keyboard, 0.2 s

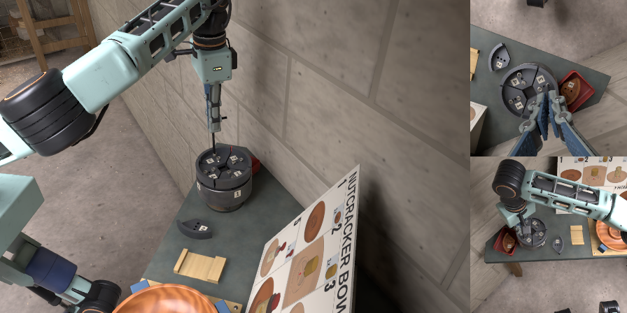R -55 479 719, -1 100 0, -32 0 95, 4. Base. Camera 674, -1 62 78, 100 1 0

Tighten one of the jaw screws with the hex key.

> f2 q1 x4
